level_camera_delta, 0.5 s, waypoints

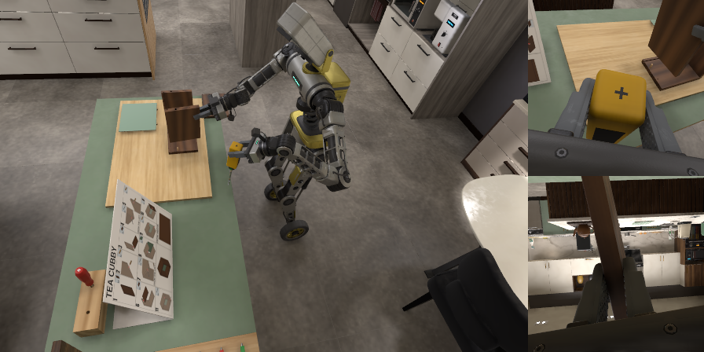R -196 884 1040, -90 34 -26, 33 16 -93, 16. L -22 841 808, -84 47 26, 29 0 96, 42. Base. Camera 2019, 8 77 63, 99 -11 0

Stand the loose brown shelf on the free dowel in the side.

R474543524482518494484 L501499500500500500490 B500500500
